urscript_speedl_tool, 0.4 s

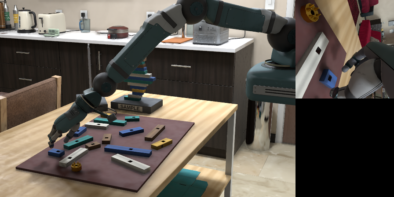R -285 471 1160, -41 84 36, -66 0 -75, 25, tips 15 19 125, 15 74 125, 6 43 74. Base. Camera 526, 0 27 96, 100 1 0

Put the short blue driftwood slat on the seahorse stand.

speedl(in_tool([0.040, 0.002, 0.055, 0.00, 0.00, 0.00]), a=5)
rq_move(189)
set_thumb([0.000, 0.000, 0.000])
set_index([0.000, 0.000, 0.000])
set_middle([0.000, 0.000, 0.000])
set_base([0.000, 0.000, 0.000])
